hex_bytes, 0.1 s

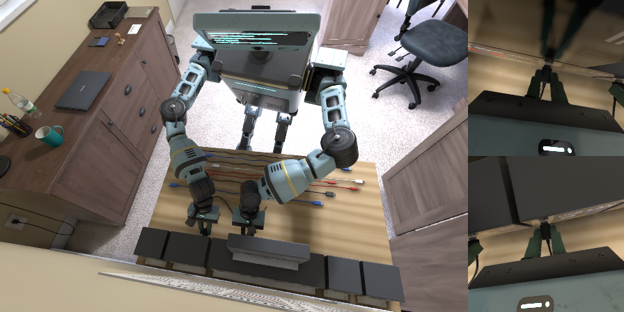R -183 870 176, -8 87 -48, -99 -1 16, 19. L -22 869 152, -8 87 -49, -99 0 17, 19. Base. Camera 932, -7 86 50, 100 8 0

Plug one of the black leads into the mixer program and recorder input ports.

81F7FB811800800800FFF8187F880D800800800FFF800800800
